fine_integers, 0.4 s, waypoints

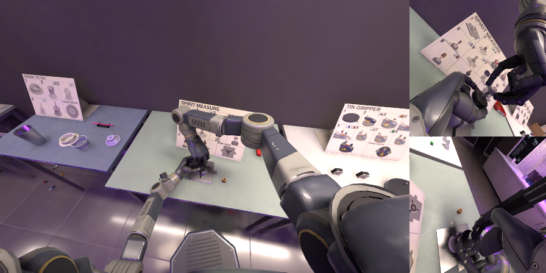R 463 -49 145, 0 0 -100, -88 -47 0, 20, tips 15 27 124, 24 62 125, 6 62 125, -10 43 56, -22 42 51. L 464 -45 96, -1 -100 0, -100 1 -1, 28, tips 15 -17 124, 15 -74 125, 7 -45 62, -10 -43 56, -22 -42 50. Base. Head -9 50. Camera 110 -11 730, 64 -10 -76, -15 -99 0
46252,-4923,14525,-26893,16184,-20,1976,1506,2697,12439,2384,6183,12487,639,6164,12523,-1005,4317,5584,-2189,4206,5071,46444,-4466,9599,12009,-12182,12060,2790,1537,-1691,12435,1512,-7440,12537,658,-4523,6233,-1006,-4321,5574,-2174,-4202,5041,0,0,0,-1511,8685

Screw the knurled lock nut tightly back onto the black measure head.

46252,-4923,13325,-26888,16189,-30,517,1708,4380,11950,2234,5326,12198,602,5375,12216,-1017,4339,5566,-2149,4208,5062,46485,-4531,9613,12020,-12178,12047,1268,1598,-3495,12131,1640,-5747,12216,661,-4440,6291,-1019,-4346,5556,-2133,-4203,5037,16,-56,0,-1527,8676
